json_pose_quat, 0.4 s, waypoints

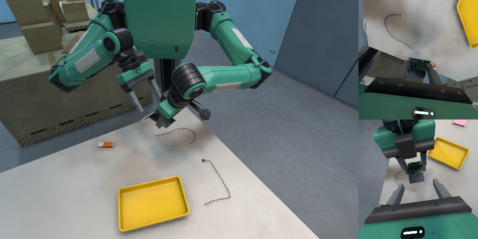R 601 6 216, 31 41 -86, 81 -59 0, 79. L 634 60 167, -27 -36 -89, 81 -59 -1, 50. Camera 1131 130 617, -74 -3 -67, -4 100 0
{"right": {"position": [0.601, 0.006, 0.216], "rotation": [0.121, -0.860, -0.435, -0.239], "gripper": 0.079}, "left": {"position": [0.634, 0.060, 0.167], "rotation": [0.102, 0.866, 0.444, -0.207], "gripper": 0.050}}

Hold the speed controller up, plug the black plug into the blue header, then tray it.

{"right": {"position": [0.602, 0.012, 0.207], "rotation": [0.126, -0.856, -0.438, -0.245]}, "left": {"rotation": [0.102, 0.866, 0.443, -0.208], "gripper": 0.040}}
